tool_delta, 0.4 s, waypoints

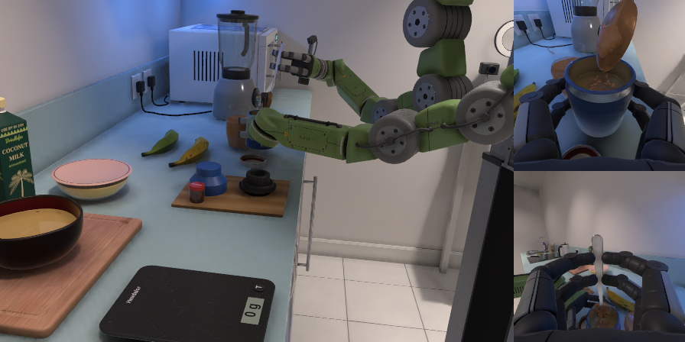R 63 169 1370, -76 -21 -61, -63 3 77, 7, tips 18 -12 130, 18 11 130, -18 10 131, -18 -10 131. L 27 359 1339, -5 27 96, 100 0 6, 76, tips 19 46 146, 18 -46 146, -18 -47 147, -18 48 147. Base. Camera 437, 1 34 94, 100 -4 0

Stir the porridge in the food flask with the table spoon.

R499506585499436501493t500502499i500494496m500497498r500505496 L501500498500500500485t500469495i500548486m500548487r500451487 B500500500
